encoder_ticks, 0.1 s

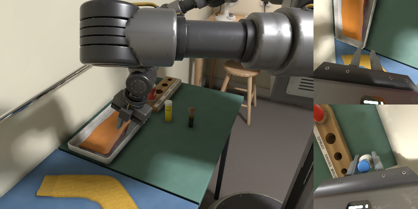R joints 80 35 -112 55 -44 27 45, 646 -330 67, 12 42 -90, 96 -28 0, 35. L joints 98 28 -123 114 -55 -25 75, 530 201 143, 35 -4 -94, -93 10 -35, 26. Torso joints 766. Base. Camera 198 786 685, 29 -77 -56, -94 -34 -1
2954,2451,774,2676,1553,2361,2563,35,3161,2366,653,3342,1417,1766,2902,26,766,0,0,2048

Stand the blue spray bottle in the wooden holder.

2973,2464,780,2705,1536,2351,2570,24,3161,2366,652,3343,1417,1765,2903,26,766,0,0,2048
